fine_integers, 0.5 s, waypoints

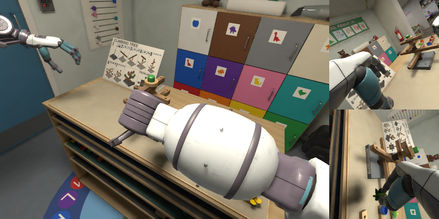R 665 -83 143, 33 -38 -86, 75 67 0, 0, tips 22 42 153, 24 70 155, 9 56 79. L 747 488 244, 30 -29 -91, -66 62 -42, 74, tips 22 -11 153, 34 -105 155, 9 -105 155. Base. Camera 277 -255 572, 73 34 -59, 46 -88 7
66458,-8345,14325,10799,24158,-2975,30,2165,4211,15261,2438,6956,15491,898,5606,7886,74679,48779,24364,-11566,26735,-5861,7366,2154,-1092,15308,3384,-10460,15451,884,-10536,15460,0,0,0

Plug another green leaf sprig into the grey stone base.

64683,3161,19013,10791,24165,-2997,0,2265,5114,15060,2639,6054,15190,898,5618,7891,74680,48754,24330,-11570,26737,-5864,7369,2137,-1116,15306,3382,-10465,15451,858,-10498,15465,10,-14,-3
